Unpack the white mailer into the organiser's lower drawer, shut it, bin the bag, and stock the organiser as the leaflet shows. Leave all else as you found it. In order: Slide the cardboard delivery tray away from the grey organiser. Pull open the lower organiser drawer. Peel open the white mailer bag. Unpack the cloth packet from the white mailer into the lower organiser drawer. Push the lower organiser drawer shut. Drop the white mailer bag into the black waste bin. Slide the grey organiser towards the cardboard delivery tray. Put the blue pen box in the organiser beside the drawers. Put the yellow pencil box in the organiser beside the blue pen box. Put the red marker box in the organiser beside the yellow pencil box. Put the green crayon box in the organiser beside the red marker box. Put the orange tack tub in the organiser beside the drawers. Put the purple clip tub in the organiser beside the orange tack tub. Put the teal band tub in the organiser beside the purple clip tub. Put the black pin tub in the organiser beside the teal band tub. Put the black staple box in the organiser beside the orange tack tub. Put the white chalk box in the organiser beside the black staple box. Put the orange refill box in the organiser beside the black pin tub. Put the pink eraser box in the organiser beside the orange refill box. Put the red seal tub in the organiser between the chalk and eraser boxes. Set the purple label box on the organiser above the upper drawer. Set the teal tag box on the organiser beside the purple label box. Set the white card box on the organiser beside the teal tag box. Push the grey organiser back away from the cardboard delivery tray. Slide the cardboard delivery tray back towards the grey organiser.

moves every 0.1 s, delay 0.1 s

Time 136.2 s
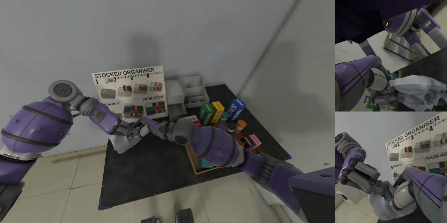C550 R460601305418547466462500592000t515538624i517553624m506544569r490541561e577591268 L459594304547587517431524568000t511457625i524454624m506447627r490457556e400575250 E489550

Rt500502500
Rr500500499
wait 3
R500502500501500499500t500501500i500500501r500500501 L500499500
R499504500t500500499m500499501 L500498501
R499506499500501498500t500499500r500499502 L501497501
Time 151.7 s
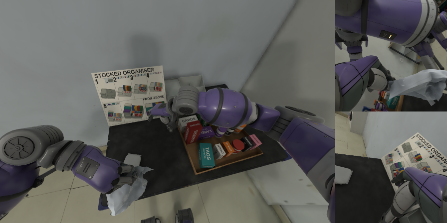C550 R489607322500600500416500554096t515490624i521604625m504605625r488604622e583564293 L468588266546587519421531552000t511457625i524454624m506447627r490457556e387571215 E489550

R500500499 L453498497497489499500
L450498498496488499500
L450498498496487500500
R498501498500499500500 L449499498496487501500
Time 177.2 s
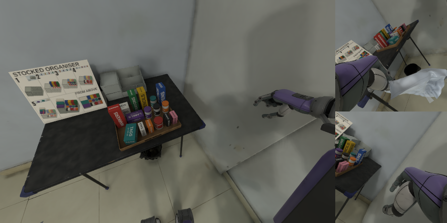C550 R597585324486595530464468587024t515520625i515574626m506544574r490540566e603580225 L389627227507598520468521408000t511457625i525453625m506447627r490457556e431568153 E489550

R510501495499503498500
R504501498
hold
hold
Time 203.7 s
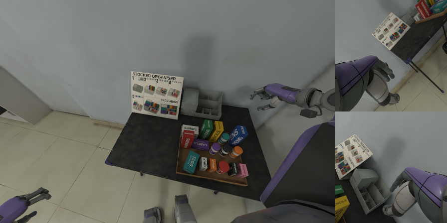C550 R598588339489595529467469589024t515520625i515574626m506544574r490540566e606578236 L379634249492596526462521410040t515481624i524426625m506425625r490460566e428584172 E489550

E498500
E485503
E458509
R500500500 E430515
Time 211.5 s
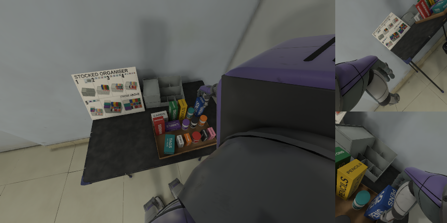C555 R549628361500600500473500596046t515505624i515589625m506544574r490540566e588585270 L382632200482596520503521402040t515481624i524426625m506425625r490460566e458583150 E465555

Rt500502500i500496500
Rt500505500i500494500
Ri500494500
Rt500504500i500494500
Rt500503500i500494500
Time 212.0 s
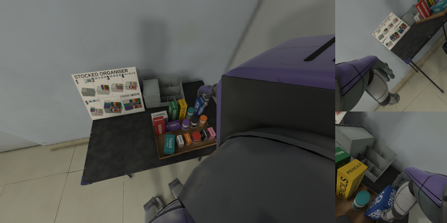C555 R549628361500600500473500596039t515509624i515583625m506544574r490540566e588585270 L382632200482596520503521402040t515481624i524426625m506425625r490460566e458583150 E465555

Rt500503500i500495500
Rt500503500i500495500
Rt500501500i500498500
Rt501505500i501494500m500500498r500501499
Rt500508499i501492499m500500497r500500497
Rm500500497
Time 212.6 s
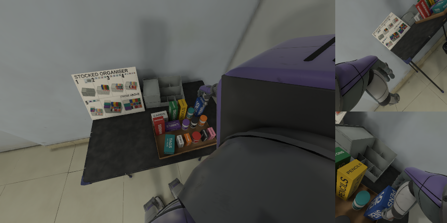C555 R549627361500600500473500596035t515511625i515579625m506544574r490540566e588585270 L382632200482596520503521402040t515481624i524426625m506425625r490460566e458583150 E465555

Rt500510499i501491499m500500497r500500497
Rm500500497r500500497
Rm500500497
Rm500500497r500501497
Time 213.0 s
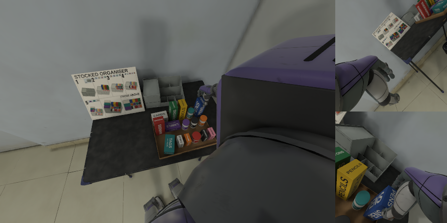C555 R549628361500600500473500596034t515512624i515578625m506544569r490540561e588585270 L382632200482596520503521402040t515481624i524426625m506425625r490460566e458583150 E465555

R500497500
R500484500m500500497r500501497
R500469500
R499456500m500500497r500501498
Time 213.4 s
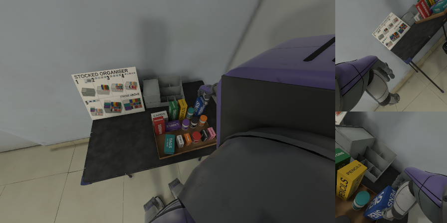C555 R549623361500600500473500596034t515512624i515578625m506544566r490541558e590584272 L382632200482596520503521402040t515481624i524426625m506425625r490460566e458583150 E465555

R497451502
R488453511
R477463520500501500500m500501499r500501499
R467479529500502500500
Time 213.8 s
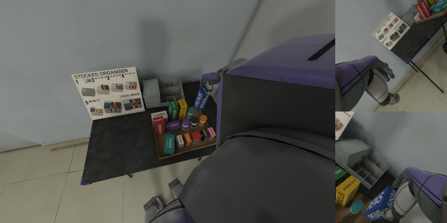C555 R547606363500600500473500596034t515512624i515578625m506544564r490542557e592580279 L382632200482596520503521402040t515481624i524426625m506425625r490460566e458583150 E465555

R463494533499502500500e476498544
R460500535500503500500e469500543
R459502535501503500500
R459502535501503500500
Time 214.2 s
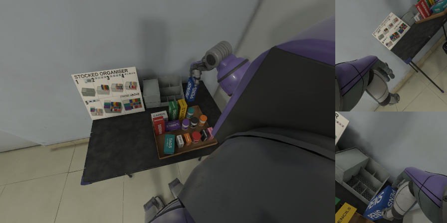C555 R531601376500600499477501597034t515512624i515578625m506545563r490543556e583578298 L382632200482596520503521402040t515481624i524426625m506425625r490460566e458583150 E465555

R458501535501502501500
R458502535500502501500
R458503535500502501500
R459502535501503500500
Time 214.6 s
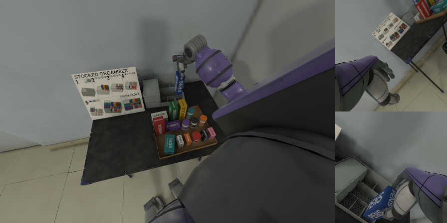C555 R514601391500600499480501598034t515512624i515578625m506545563r490543556e565577313 L382632200482596520503521402040t515481624i524426625m506425625r490460566e458583150 E465555

R458502534
R457503535501502500500
R460506532501502501500
R469510524501502501500
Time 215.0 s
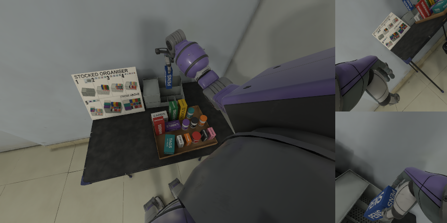C555 R494602408500600499485501599034t515512624i515578625m506545563r490543556e538569325 L382632200482596520503521402040t515481624i524426625m506425625r490460566e458583150 E465555

R481513515
R491509506
Rt501509500i500491499
R499501500501500500500
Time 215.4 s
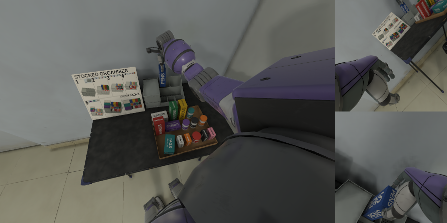C555 R487606413500600499486501599034t515512624i515578625m506545563r490543556e531567326 L382632200482596520503521402040t515481624i524426625m506425625r490460566e458583150 E465555

hold
R499501500
R498502500500500499500
R497503501501501499500
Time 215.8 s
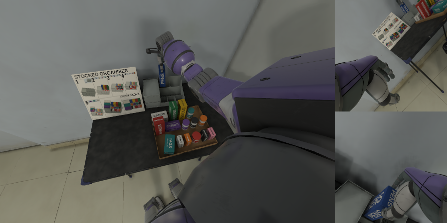C555 R487606414500600500486500599034t515512625i515578625m506545563r490543556e531567326 L382632200482596520503521402040t515481624i524426625m506425625r490460566e458583150 E465555

R497504502501501499500
R499505501
R499505500
R500506500
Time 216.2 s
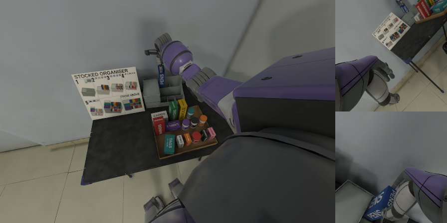C555 R486608414501600501487499599034t515512625i515578625m506545563r490543556e529566326 L382632200482596520503521402040t515481624i524426625m506425625r490460566e458583150 E465555

hold
hold
hold
R498511499
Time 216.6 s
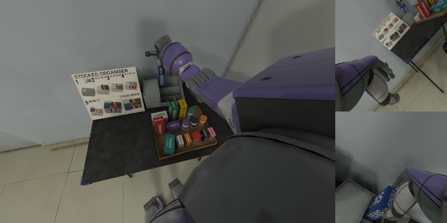C555 R486610414501600501487499599034t515512625i515578625m506545563r490543556e529567326 L382632200482596520503521402040t515481624i524426625m506425625r490460566e458583150 E465555

R497523499
R496530500
R496530500
R497524500
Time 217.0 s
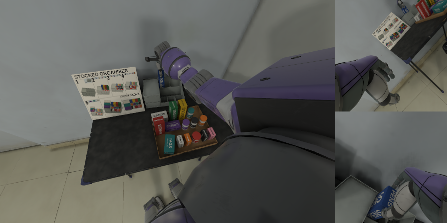C555 R485620414502600500487500599034t515512625i515578625m506545563r490543556e526568325 L382632200482596520503521402040t515481624i524426625m506425625r490460566e458583150 E465555

R498516500
R499512500
R500510500t500507499i501493499
R500506500t500502500i500498500
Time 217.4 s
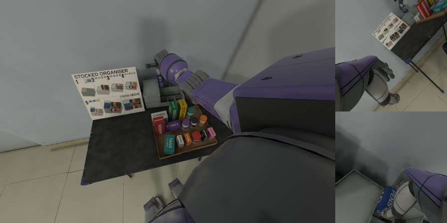C555 R484627414501600501487500599034t515512625i515578625m506545563r490543556e523568324 L382632200482596520503521402040t515481624i524426625m506425625r490460566e458583150 E465555

Rt500499500i500501500
Rt501499500i500501500
Rt501498500i500502500
Rt500497500i500502500
Rt500497500i500503500
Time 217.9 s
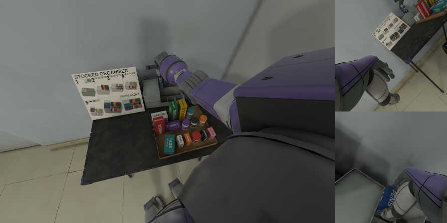C555 R484628414501600501487499599038t515510625i514581625m506545563r490543556e523568324 L382632200482596520503521402040t515481624i524426625m506425625r490460566e458583150 E465555

Rt500499500i500502500
hold
Rt500501500i500501500m500499504r500499503
Rm500500506r500499505
Rm500500506r500499505
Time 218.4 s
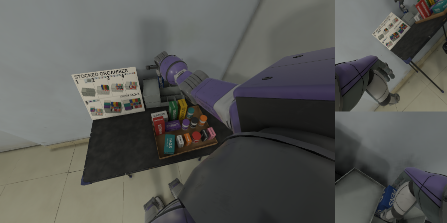C555 R484628414501600501487499599040t515508625i514583625m506544564r490543557e523568324 L382632200482596520503521402040t515481624i524426625m506425625r490460566e458583150 E465555

Rm500500506r500499505
R500498500t500498500i501503500m500499505r500499505
R501489499t500496500i501505500m500499504r500499504
R503480495
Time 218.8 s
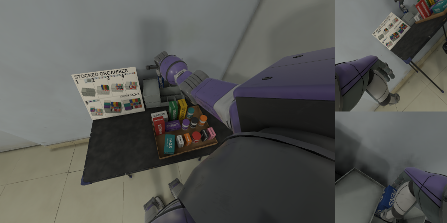C555 R484627414502600501487499599041t515508625i515585625m506543572r490541564e524568324 L382632200482596520503521402040t515481624i524426625m506425625r490460566e458583150 E465555

R510479484i500503500
R517481471
R522484463
R524485459
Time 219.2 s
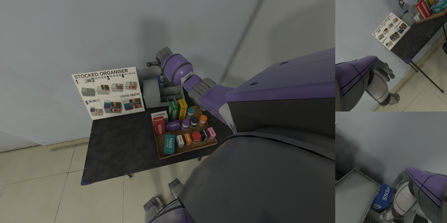C555 R488619407502600501487499599046t515505625i515589625m506543574r490541565e535575321 L382632200482596520503521402040t515481624i524426625m506425625r490460566e458583150 E465555

R525490458499499500500e544515480
R525494457499498500500
R526498456499497500500
R526501456499496500500
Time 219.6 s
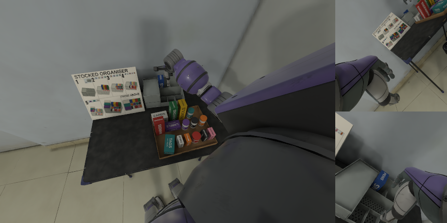C555 R499614390501600502486498599046t515505625i515589625m506543574r490541565e554583312 L382632200482596520503521402040t515481624i524426625m506425625r490460566e458583150 E465555

R526504457499496500500
R526506456498496501500
R526508457498496501500
R524508460499496500500
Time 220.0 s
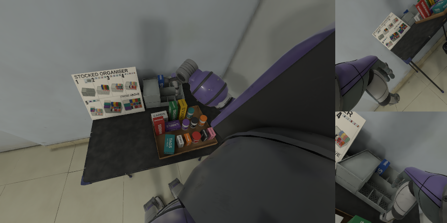C555 R510615371501600501480499598046t515505625i515589625m506543574r490541565e572585299 L382632200482596520503521402040t515481624i524426625m506425625r490460566e458583150 E465555

R520507467499497500500
R514504476499498500500
R507502488
R502502496
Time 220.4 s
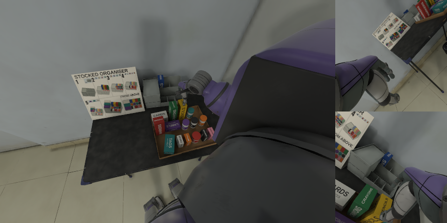C555 R519618356500600501476499597046t515505625i515589625m506543574r490541565e585583286 L382632200482596520503521402040t515481624i524426625m506425625r490460566e458583150 E465555

hold
hold
R501510500
R502519499
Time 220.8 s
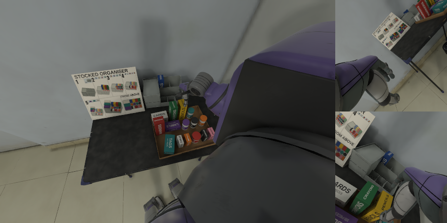C555 R519618355500600500476500597046t515505625i515589625m506543574r490541565e585583286 L382632200482596520503521402040t515481624i524426625m506425625r490460566e458583150 E465555

R501521499500500501500
R500518500
R500511500
R500504500
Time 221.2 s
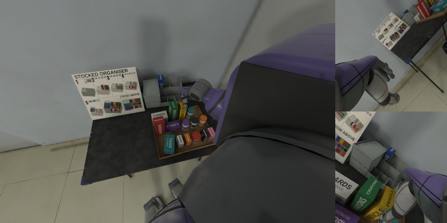C555 R520627355500600500476500597046t515505625i515589625m506543574r490541565e584585283 L382632200482596520503521402040t515481624i524426625m506425625r490460566e458583150 E465555

hold
Rt500502500i500496500
Rt500504500i500494500
Ri500494500
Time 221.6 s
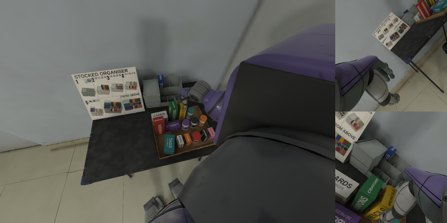C555 R520627355499600500476500597043t515506625i515586625m506543574r490541565e584586283 L382632200482596520503521402040t515481624i524426625m506425625r490460566e458583150 E465555

Rt500504500i500494500
Rt500504500i500495500
Ri500495500
Rt500504500i500495500
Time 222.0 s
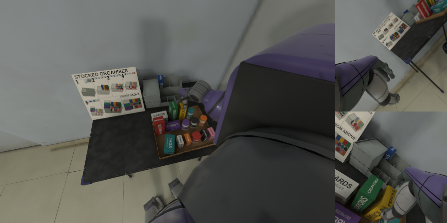C555 R520627355499600500476500597036t515510625i515580625m506543574r490541565e584586283 L382632200482596520503521402040t515481624i524426625m506425625r490460566e458583150 E465555

Rt500499500i500499500
Rt500504500i500496500
Rt500508499i501492499m500500497r500500497
hold
Rt500509499i501491499m500500497
Rt500509499i500491499m500500497r500500497
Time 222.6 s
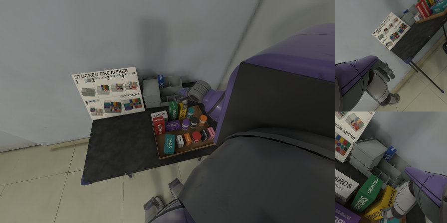C555 R520627355500600500476500597034t515512624i515578625m506543571r490541563e584586283 L382632200482596520503521402040t515481624i524426625m506425625r490460566e458583150 E465555

Rm500500497
Rm500500497r500500497
R500497500
R500485500m500500497r500501497
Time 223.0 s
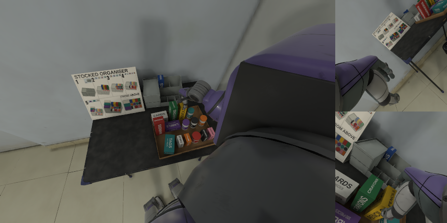C555 R520627355500600500476500597033t515512624i515578625m506543568r490541560e584586283 L382632200482596520503521402040t515481624i524426625m506425625r490460566e458583150 E465555

R500469500e506490512
R500455500
R499449502m500501498r500501498
R496453510499501500500
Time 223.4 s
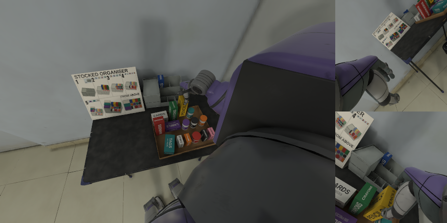C555 R520610355499600501476499597034t515512624i515578625m506544565r490542557e586581289 L382632200482596520503521402040t515481624i524426625m506425625r490460566e458583150 E465555

R492461521
R486478535500502499500m500501499r500501499
R482491546500502500500
R480498551500502500500
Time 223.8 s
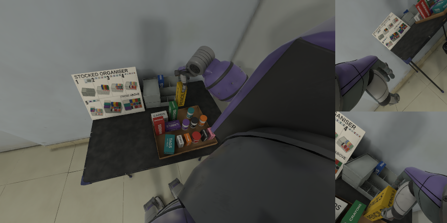C555 R515600367500600500478500598034t515512624i515578625m506545563r490543556e581578300 L382632200482596520503521402040t515481624i524426625m506425625r490460566e458583150 E465555

R480499551500502500500
R480499550501502500500
R480499550501503500500
R480499550
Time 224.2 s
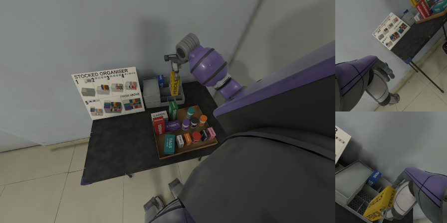C555 R507599388500600499481501598034t515512624i515578625m506545563r490543555e565576314 L382632200482596520503521402040t515481624i524426625m506425625r490460566e458583150 E465555

R479500551501502501500
R480504549502502501500
R482508545502502500500
R488516528
